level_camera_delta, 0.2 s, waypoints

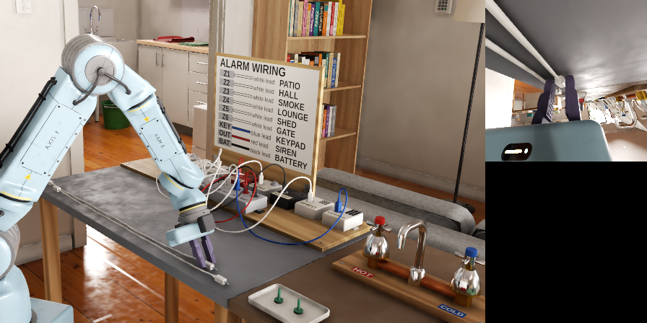R -51 549 1114, 36 86 -35, 70 0 71, 17. Base. Camera 1344, 1 28 96, 100 -4 0

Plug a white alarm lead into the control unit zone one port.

R500503500500501500501 B500500500
